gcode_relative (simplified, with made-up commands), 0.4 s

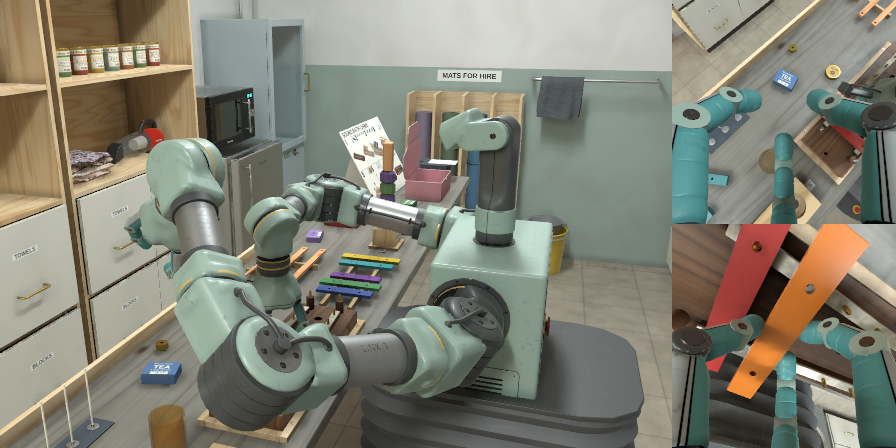R 394 71 84, 0 0 -100, 2 -100 0, 30, tips 0 -27 147, 17 13 145, -17 12 145. L 492 250 326, 53 -53 -67, -38 -85 37, 43, tips 0 30 147, 26 -15 146, -25 -15 147. Base. Camera -67 1060 665, 31 -90 -30, -94 -33 -1

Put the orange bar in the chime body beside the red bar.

T1 G91 G1 X-0.9 Y-0.8 Z-8.3 A1.9 B0.0 C-0.5 S15.6
T2 G91 G1 X0.0 Y0.0 Z0.0 A0.0 B0.0 C0.0 S43.8
